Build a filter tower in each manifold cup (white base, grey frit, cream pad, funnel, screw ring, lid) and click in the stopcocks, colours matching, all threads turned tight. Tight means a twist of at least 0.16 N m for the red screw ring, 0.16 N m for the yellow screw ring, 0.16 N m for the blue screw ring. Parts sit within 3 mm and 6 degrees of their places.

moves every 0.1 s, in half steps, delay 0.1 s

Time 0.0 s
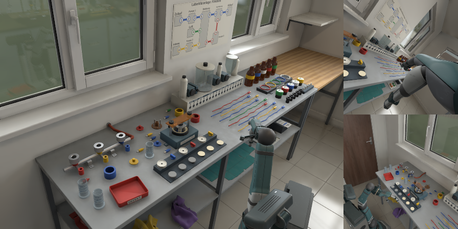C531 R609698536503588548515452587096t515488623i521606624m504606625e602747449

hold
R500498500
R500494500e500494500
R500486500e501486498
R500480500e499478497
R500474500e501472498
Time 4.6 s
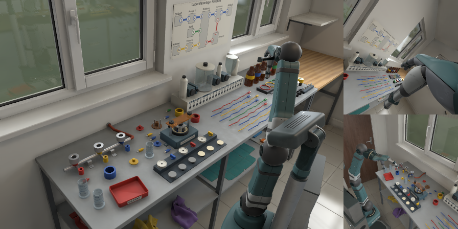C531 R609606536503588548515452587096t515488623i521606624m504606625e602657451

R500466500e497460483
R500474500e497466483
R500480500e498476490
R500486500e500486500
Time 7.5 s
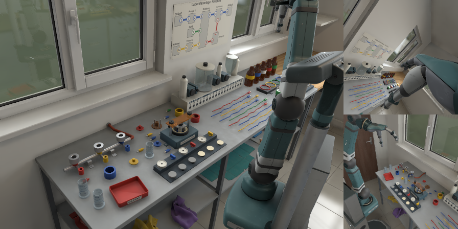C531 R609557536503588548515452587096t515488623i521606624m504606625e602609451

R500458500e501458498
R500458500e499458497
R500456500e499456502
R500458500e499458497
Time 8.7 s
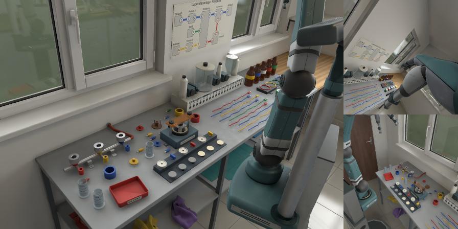C531 R609537536503588548515452587096t515488623i521606624m504606625e602586448

R507506519498502499500t500512501i500488501m500488500
R515516540497504501500t500512501i500486501
R526532567496506500500t500513501i500487500m500488500
R536544585493508501500t500505500i500495500m500495500
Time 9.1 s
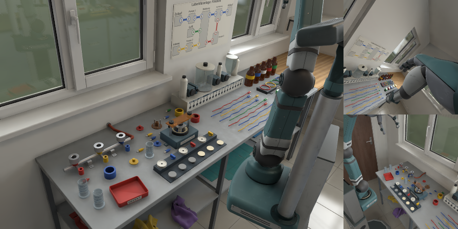C531 R611540541504588547516453587080t515499624i521593625m504595625e602586450

R542552590493508501500t500505500i500497500m500495500
R546556592493508501500t500505500i500497500m500499500
R550560587494508499500t501516500i500489500m500495500
R553564582493508501500t500506500i500496500m500497500
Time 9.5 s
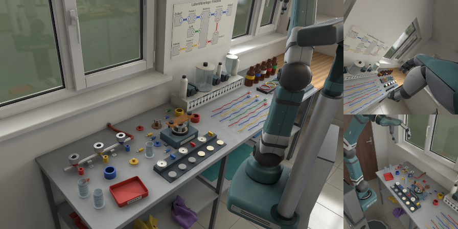C531 R619551560506591541522459588067t515507625i521587625m504590625e602585457

R553568575493510501500t500496500i500504500m500499500
R555570572493508501500
R557572568494508499500i500504500
R558576564493508501500
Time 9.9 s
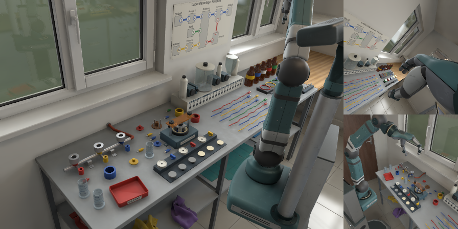C531 R632567577508593535528464589067t515506625i521588625m504588625e604585466

R559580558493510501500
R559582554495510502500
R560584547495508502500
R561586544493508501500
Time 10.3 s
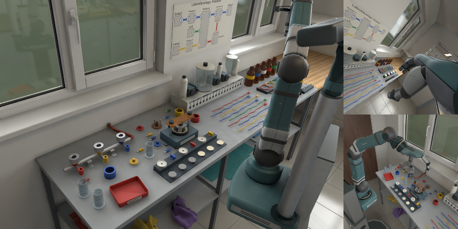C531 R642582588508595531534468589068t515506625i521588625m504588625e606585471

R561590539493508501500
R561592535493508501500
R562594529495508502500
R562594524495510502500
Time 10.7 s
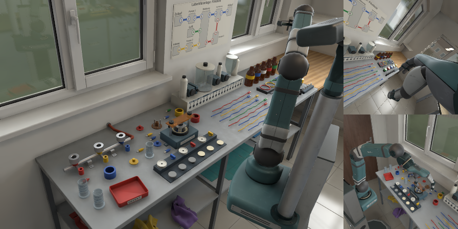C531 R654601596509597525539474588068t515506625i521588625m504588625e609585477

R560596519492508503500
R558598513492508503500
R558600509495508502500
R556600504495508502500
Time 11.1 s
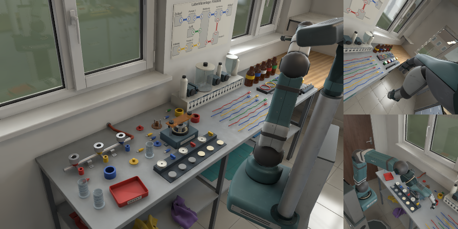C531 R666622600508598519545479587068t515506625i521588625m504588625e613587483

R554600498494508504500
R553600496492508503500
R551602490494508504500
R549602485494508504500
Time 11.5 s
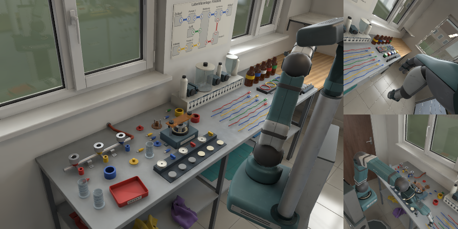C531 R677643599507599514550485585068t515506625i521588625m504588625e617589489

R547604480494508504500
R545604474494508504500
R542604471494508504500
R540602466494508504500
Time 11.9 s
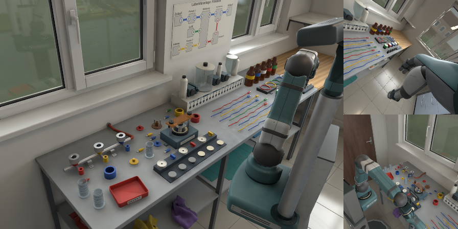C531 R686665595505599509556490582068t515506625i521588625m504588625e622591493

R536602461494508504500
R533602458494508504500
R528602454494508504500
R524598452494508504500
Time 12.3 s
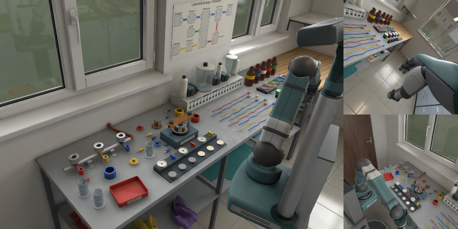C531 R693687587503600504561495579068t515506625i521588625m504588625e628594497

R518582456494508504500
R512562464497506503500
R506538477497504501500
R506520487
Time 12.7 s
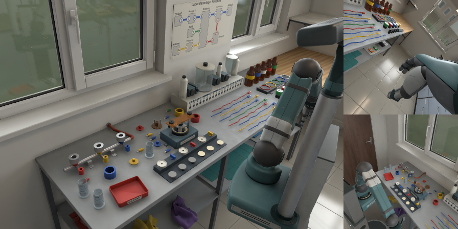C531 R696702579500600501565499576068t515506625i521588625m504588625e633598500

hold
hold
hold
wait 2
B500500502
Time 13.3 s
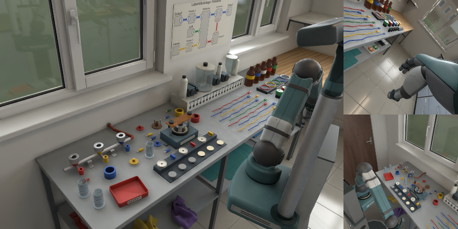C531 R697704578500600500566500576068t515506625i521588625m504588625e634598500

B498500509
B496500519
R498500499 B495500530
B493500540
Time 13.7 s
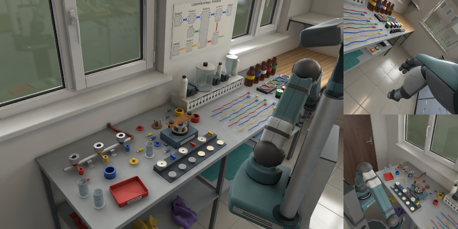C531 R693704580500600500563500578068t515506625i521588625m504588625e634598500

R497500501 B491500550
R499500502 B490499558
B489499565
B488499570
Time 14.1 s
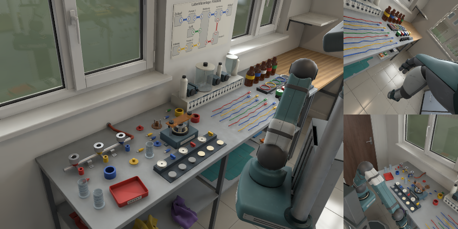C531 R677704589500600500550500586068t515506625i521588625m504588625e631598501

B486499575
R500500500 B486499580
B485499583
B485499584
